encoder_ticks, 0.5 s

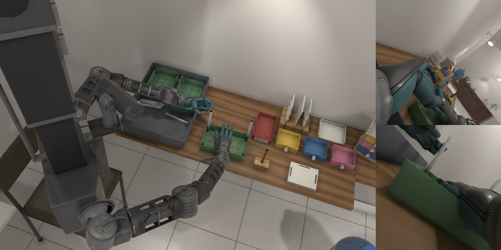R joints 79 -2 -122 40 45 12 56, 719 132 -23, 33 40 -86, 50 69 52, 30, tips 56 104 74, 27 146 94, 4 151 104, -18 143 98. L joints 65 61 -85 86 35 19 128, 672 239 135, 25 -96 -9, -97 -25 -2, 13, tips 17 -27 106, 17 -67 107, 6 -44 74, -10 -40 66. Torso joints 209. Base. Camera 61 -747 1500, 28 55 -79, 92 -38 6
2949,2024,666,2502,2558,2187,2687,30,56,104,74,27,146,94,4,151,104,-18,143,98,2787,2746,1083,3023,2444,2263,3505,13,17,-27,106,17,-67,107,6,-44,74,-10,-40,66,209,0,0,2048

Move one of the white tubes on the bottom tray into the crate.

2917,2032,694,2508,2552,2171,2646,16,56,104,74,26,136,104,4,151,105,-18,140,102,2782,2752,1087,3033,2447,2259,3500,13,17,-27,106,17,-67,108,6,-44,74,-10,-40,65,208,0,0,2048
